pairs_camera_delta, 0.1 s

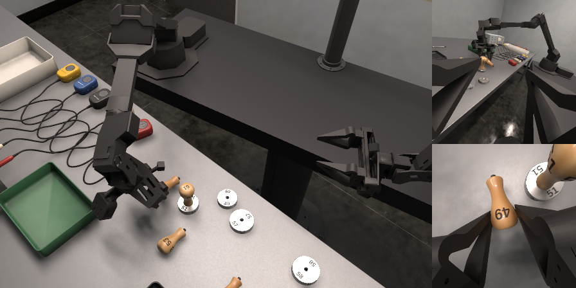R -134 110 861, 35 36 86, 64 58 -51, 33. L 221 16 744, -98 -16 13, 21 -75 62, 66. Camera 756, -1 -65 -76

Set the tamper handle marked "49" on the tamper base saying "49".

R: position x=+1 y=-10 z=-14 rotation rx=-2.5 ry=-1.2 rz=+0.4 grip=-10 | L: position x=+0 y=+0 z=+0 rotation rx=-0.1 ry=+0.0 rz=+0.0
